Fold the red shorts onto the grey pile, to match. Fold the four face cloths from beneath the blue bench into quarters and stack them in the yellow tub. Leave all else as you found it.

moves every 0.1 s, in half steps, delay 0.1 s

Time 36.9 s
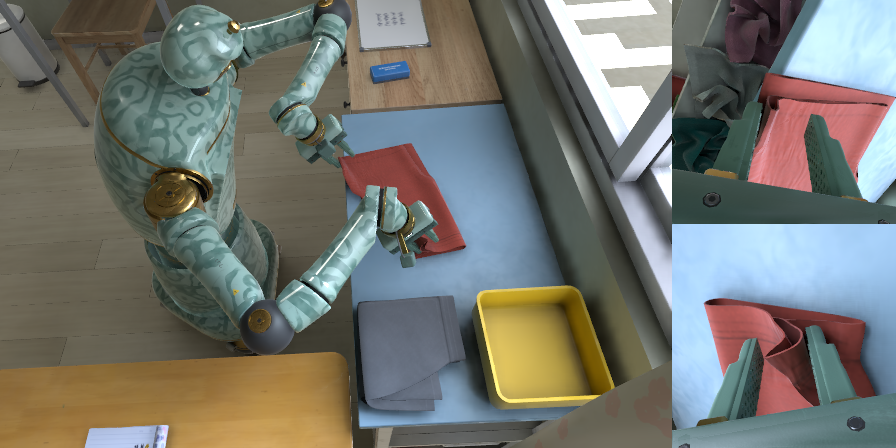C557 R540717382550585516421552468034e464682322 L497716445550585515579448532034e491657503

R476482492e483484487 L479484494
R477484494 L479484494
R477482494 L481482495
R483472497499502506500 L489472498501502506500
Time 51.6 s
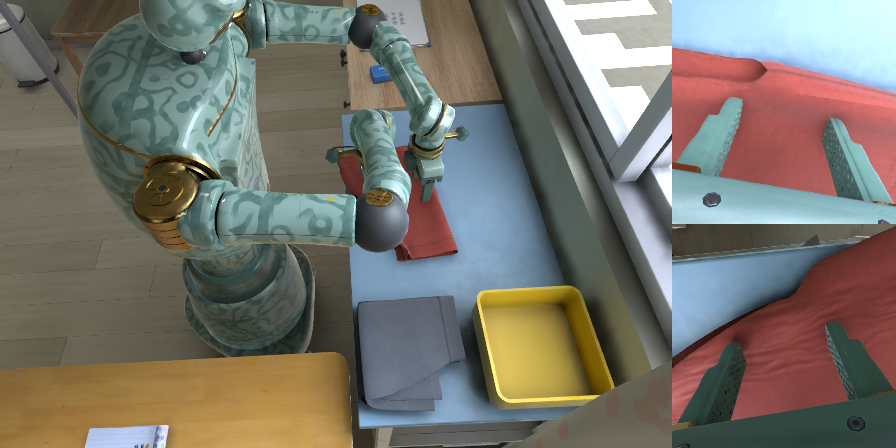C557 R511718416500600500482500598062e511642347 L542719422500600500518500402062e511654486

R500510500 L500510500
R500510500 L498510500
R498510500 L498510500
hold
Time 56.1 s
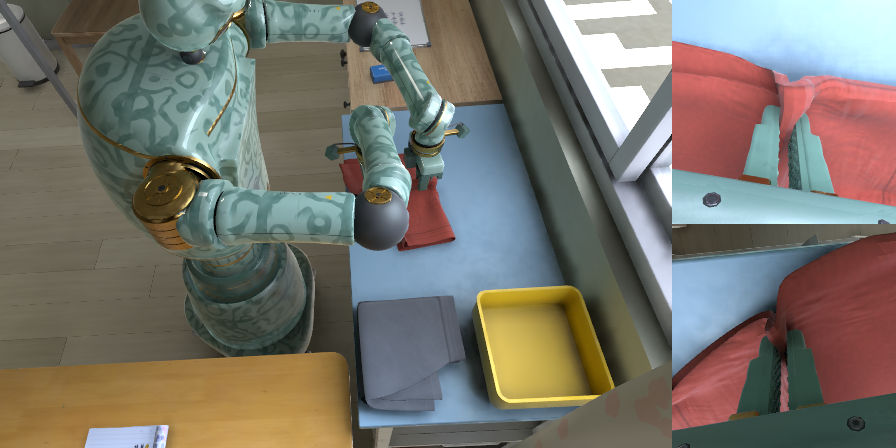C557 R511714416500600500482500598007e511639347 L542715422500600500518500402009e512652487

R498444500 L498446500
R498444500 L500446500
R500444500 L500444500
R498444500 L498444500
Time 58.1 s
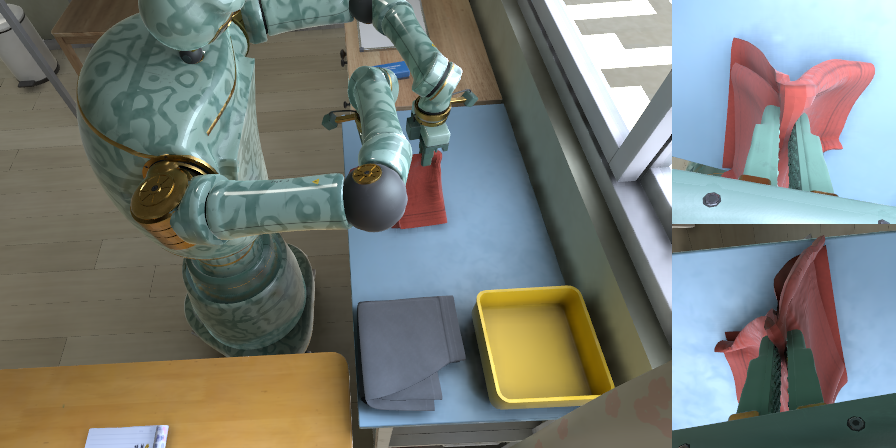C557 R511693416500600500482500598007e509625345 L542694422500600500518500402009e512639488

R502476498500496500500 L500476500500496500500
R505454493500494500500 L504452501500492500500
R506442491500492500500 L504440501500492500500
R504442491500490500500 L504442501500492500500
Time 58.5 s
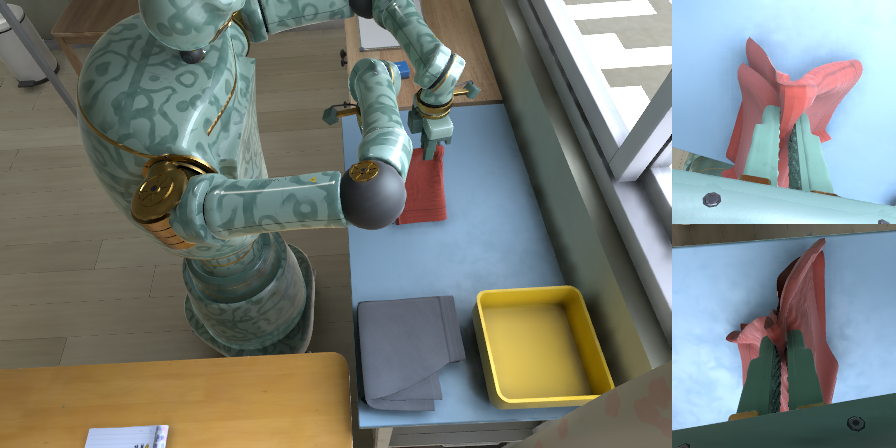C557 R512688415500600500479500598007e509622344 L542688422500600500521500402009e512636488

R507442493500490500500 L504444501500490500500
R509446492500490500500 L505446503500488500500
R514460487498482500500 L505460507500480500500
R519476480496472501500e500506488 L508476511498472500500
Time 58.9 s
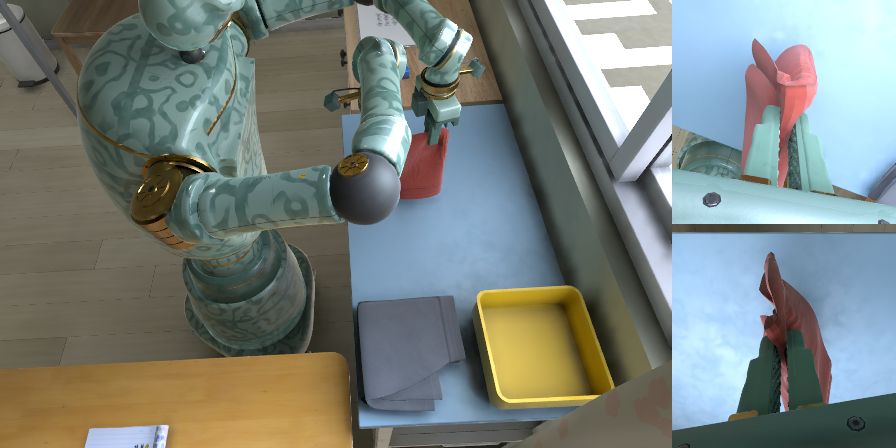C557 R514676414500600500471500596007e506615342 L544677423500600500529499404009e511628487

R523484480496466499500 L510484512496468499500
R523488480496464499500 L510486512496466499500
R523486480496466499500 L506484511498466498500
R525486479496466499500 L504484509498466498500
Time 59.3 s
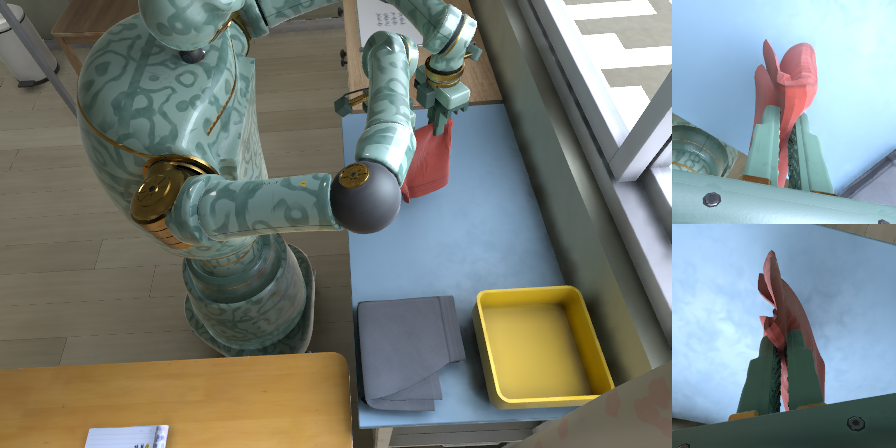C557 R519673409501600498449503586007e506617340 L546674425501600497551497414009e510624489

R527486479497466496500 L506484509497466496500
R527486481497466496500 L506486509497466496500
R527484483497466496500 L504486509498466498500
R529484482495464497500 L502484510498466498500
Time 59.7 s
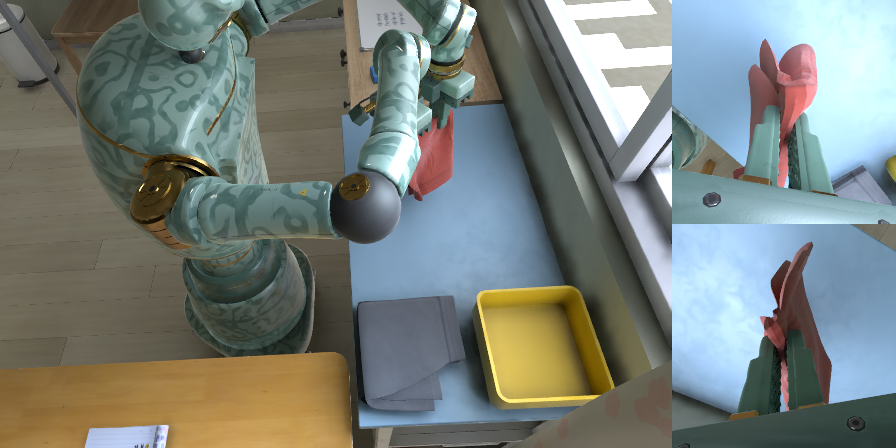C557 R525670405504600496430505571007e506618337 L547671427504600496570494429009e509621491

R532486484497464496500 L501484508497466496500
R530486484497466496500 L501484506497466496500
R530486486497466496500 L499486506497466496500
R530486486497466496500 L499486506497466496500e492474503
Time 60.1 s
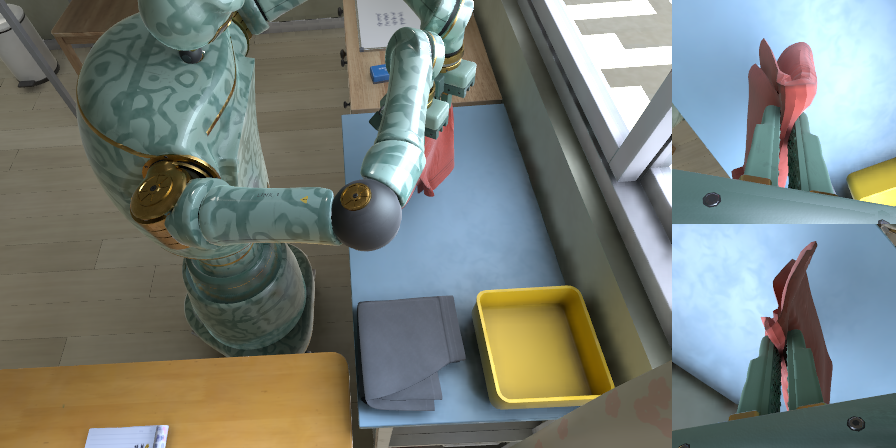C557 R531667402507600496415508551007e507621336 L547668428507600496585492448008e508617493

R530490488497466496500e506526497 L499490504499466496500
R530496488497466494500e506526497 L497494505499466496500
R533502490497466494500e506528499 L497500505499466494500
R533498494497466494500 L499496504499466494500
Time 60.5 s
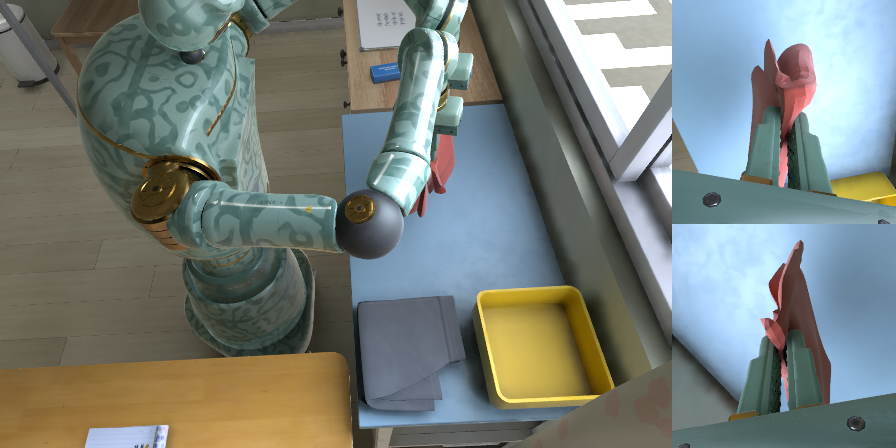C557 R538666400512599497405512529007e508625335 L547667429511599497595488471008e506613494

R530500495499466494500 L494498503499466494500
R531500494499466494500 L496498499499466494500
R531500494499466494500 L496500499499466494500
R532500498499466494500 L496500499501466494500
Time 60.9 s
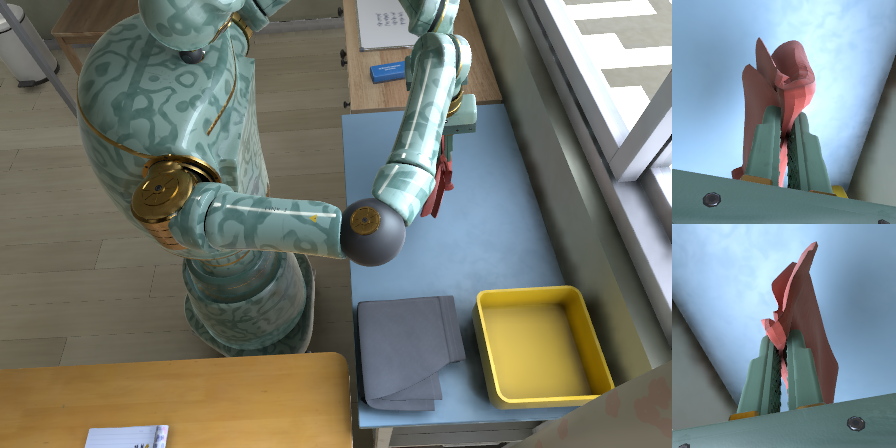C557 R545666399516599500401516505007e509630335 L547667429516599499599484495008e504609494

R532500498501466494500 L496498499501466494500
R533500500501466494500 L495498497501466496500
R533500500501466494500 L495498495501466496500
R531500503501466492500 L495498495503466495500
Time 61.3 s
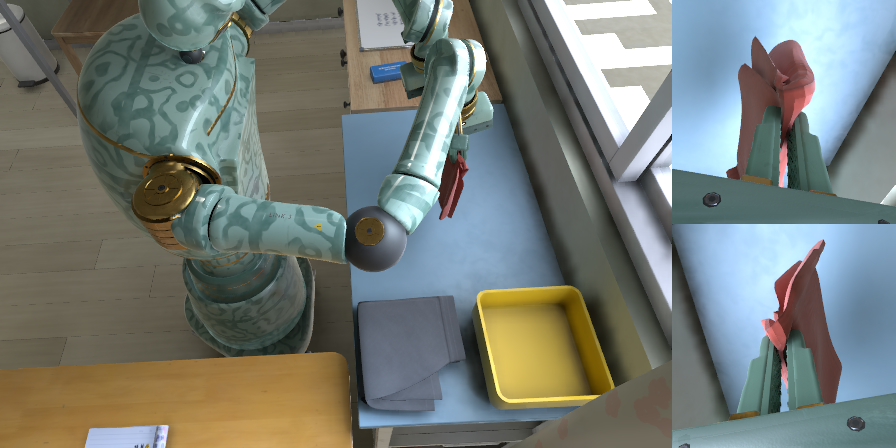C557 R552666399519598505404520481007e509636336 L546667429520598504596480519008e503605491

R531500503501466492500 L495498495503466493500
R529498503501468494500e503532516 L495498493503468495500
R518498501501480496500 L497498494502478498500
R508500501
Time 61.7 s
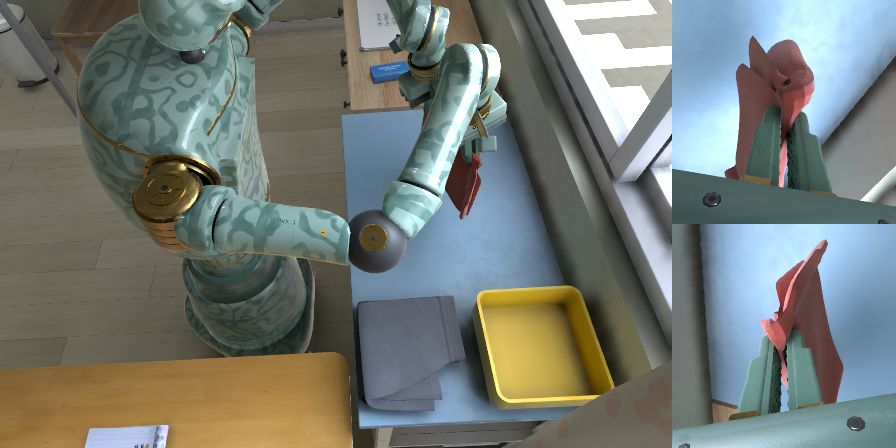C557 R559666399522597511412524459007e510642339 L546667427522597510588476540008e502601486

hold
hold
hold
hold
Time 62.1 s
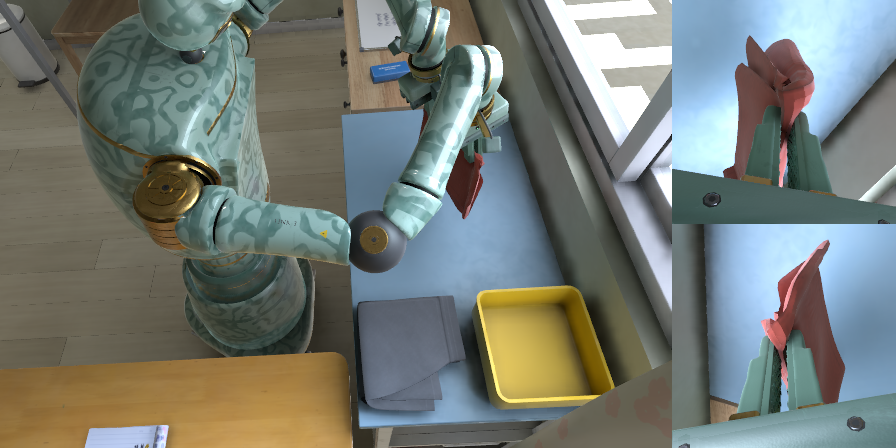C557 R559666400522597511413525458007e510643339 L546667427522597511587475542008e502601485

hold
hold
hold
hold
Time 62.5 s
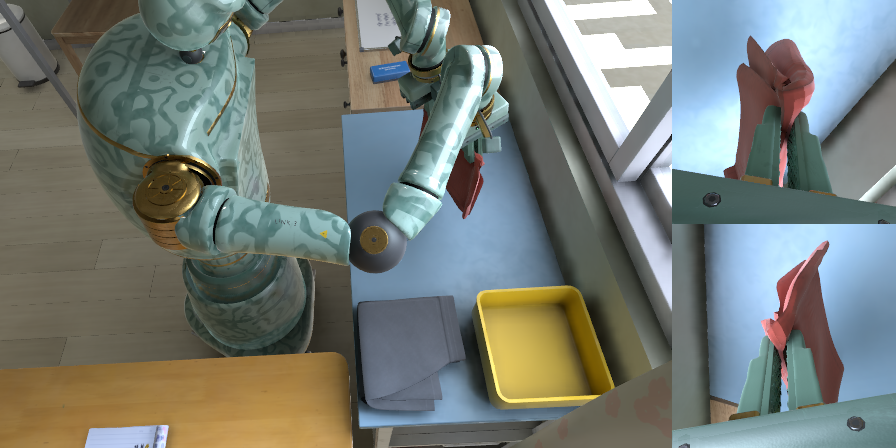C557 R559666400522597511413525458007e510643339 L546667427522597511587475542008e502601485

hold
hold
hold
hold
hold
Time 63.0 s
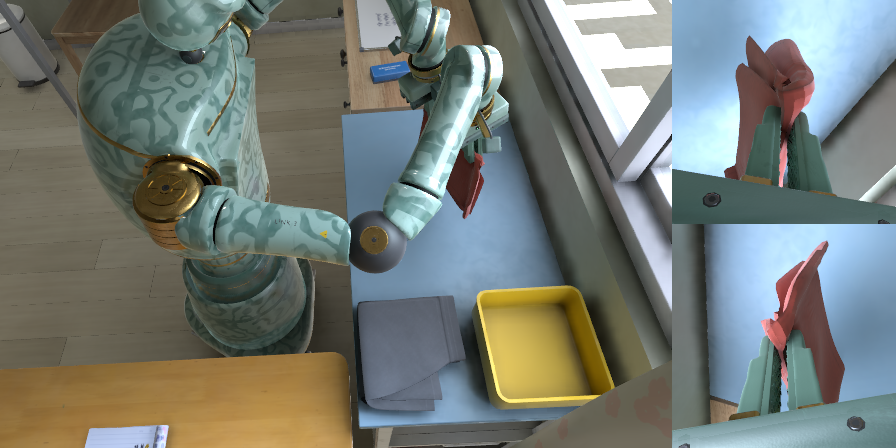C557 R559666400522597511413525458007e510643339 L546667427522597511587475542008e502601485

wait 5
B500498497
B499493486
B497486470
B495478453
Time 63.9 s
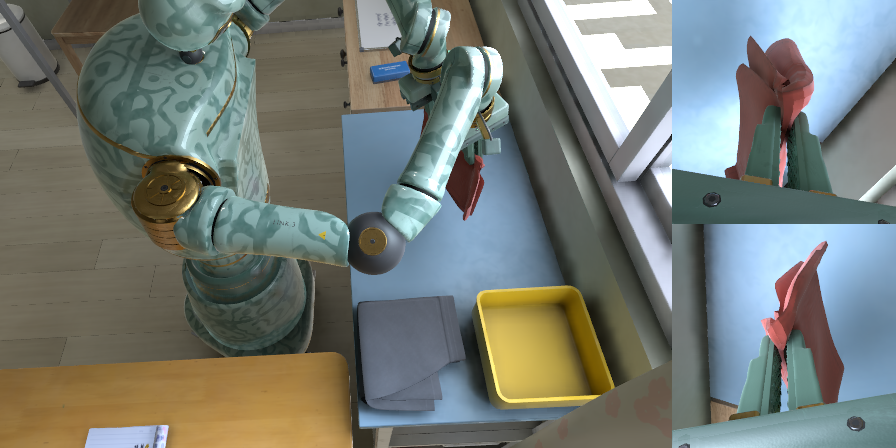C557 R559666397522597511412525459007e509643337 L546667425522597510588476541008e503601482

L495498495 B493472440
B492468432
B491467429
B492468432
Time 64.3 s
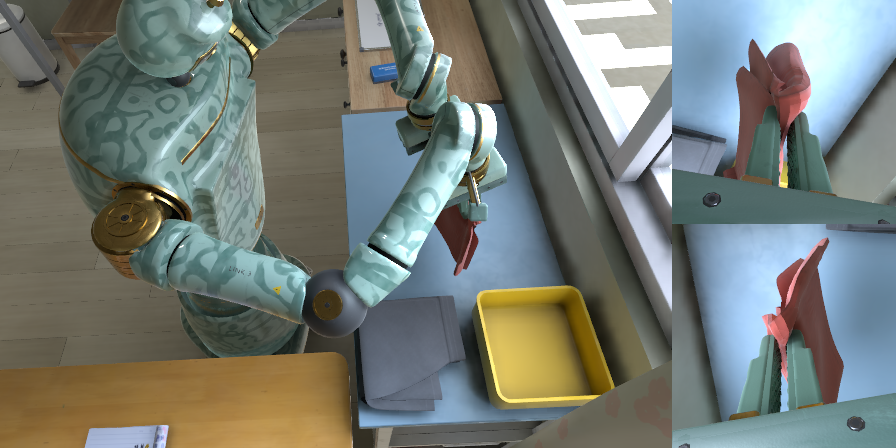C557 R551666362524597507407525474007e492643312 L543667392524597506593476526008e509601456

B493471438
B494476449
B496483464
B498491482
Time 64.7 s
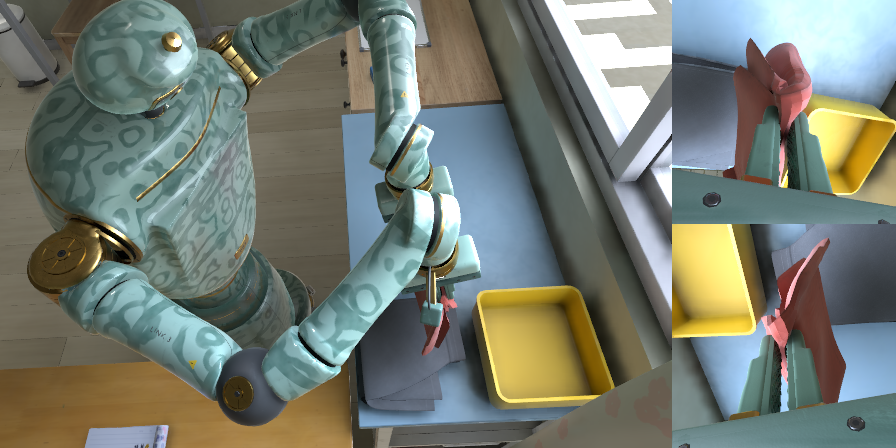C557 R535666326525597503404525491007e468644287 L532667356524597502596475509008e511601426

hold
hold
hold
hold
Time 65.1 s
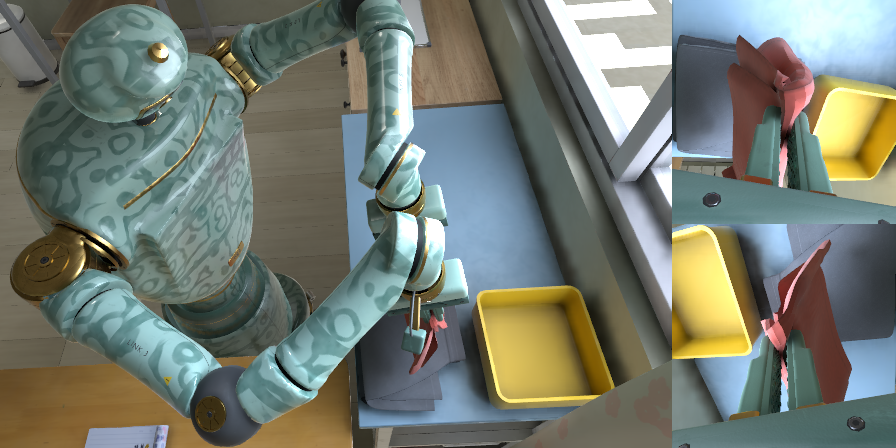C557 R532666320525597502403525494007e464644283 L530667351525597501597475507008e511601421

R497498499500500500500 L497498499500500500500
hold
hold
hold
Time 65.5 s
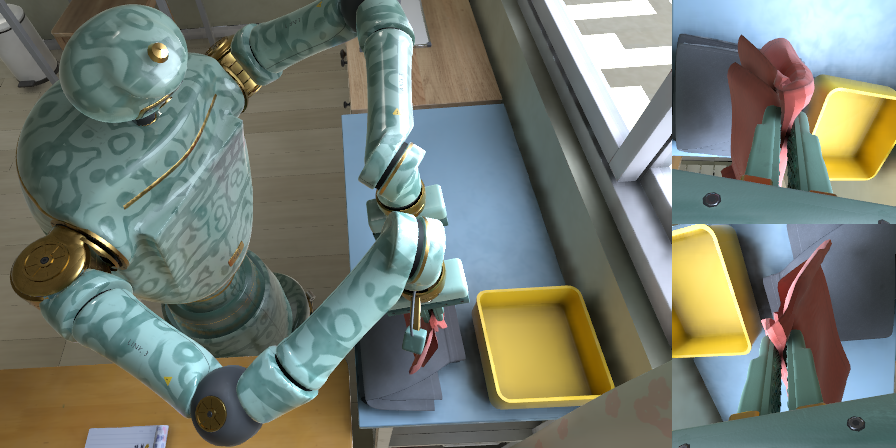C557 R532666320525597503403525493007e464644283 L530667351525597501597475507008e511601421

hold
hold
hold
hold
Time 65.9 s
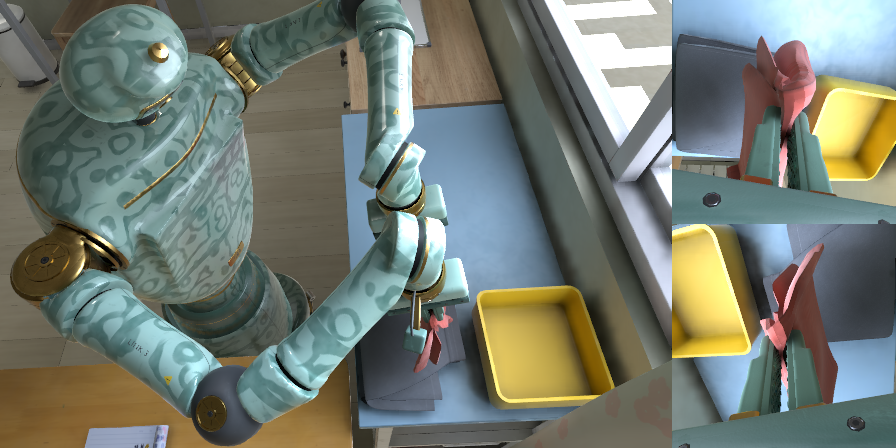C557 R532666320525597503403525493007e464644283 L530667351524597501597476507008e511601421

hold
hold
hold
hold
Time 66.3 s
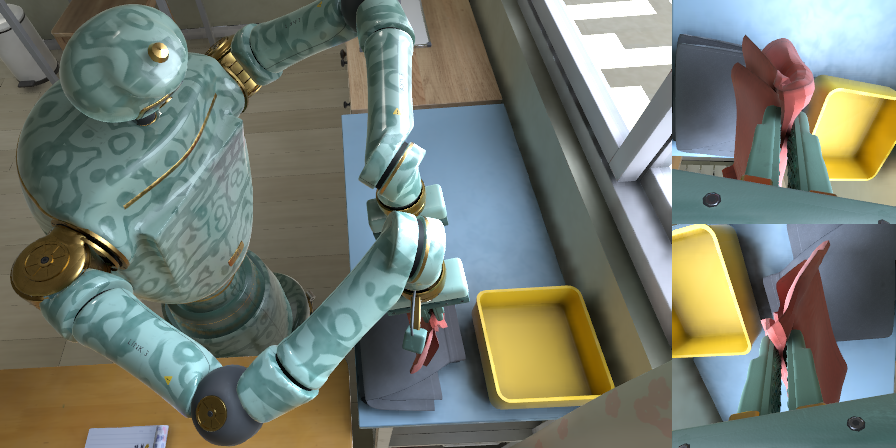C557 R532666320525597503403525493007e464644283 L530667351524597501597476507008e511601421

hold
hold
hold
hold
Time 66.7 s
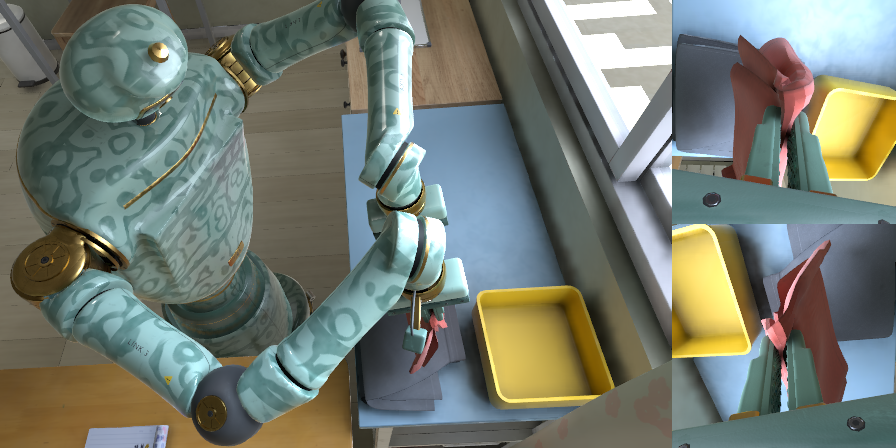C557 R532666320525597503403525493007e464644283 L530667351524597501597476507008e511601421

hold
hold
hold
hold
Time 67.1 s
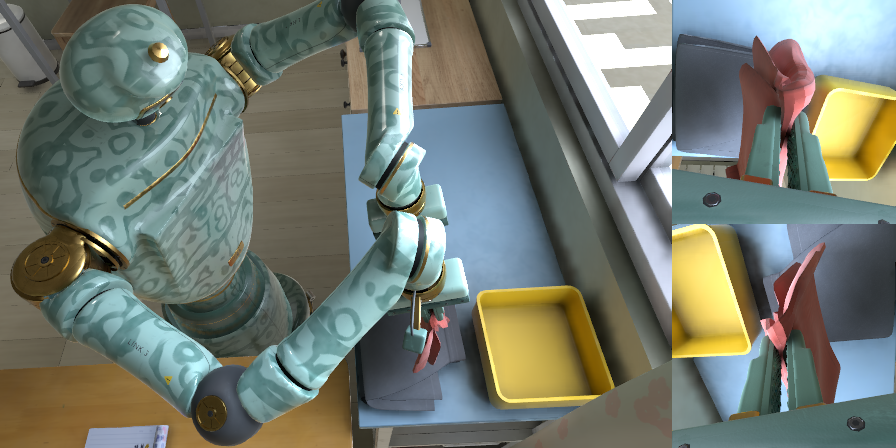C557 R532666320525597503403525493007e464644283 L530667351524597501597476507008e511601421

hold
hold
hold
hold
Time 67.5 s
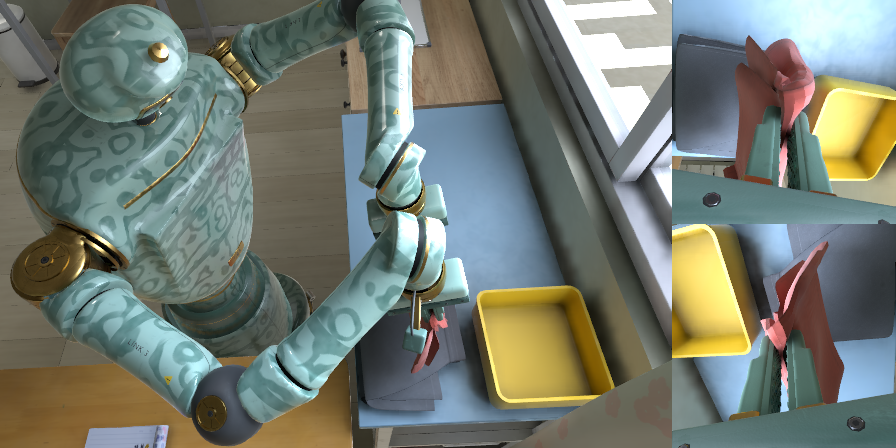C557 R532666320525597503403525493007e464644283 L530667351524597501597476507008e511601421

hold
hold
hold
hold
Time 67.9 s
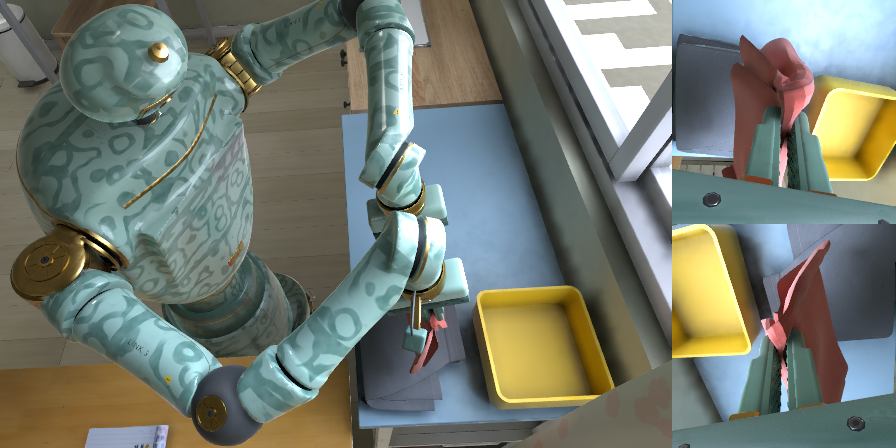C557 R532666320525597503403525493007e464644283 L530667351524597501597476507008e511601421

hold
hold
hold
hold
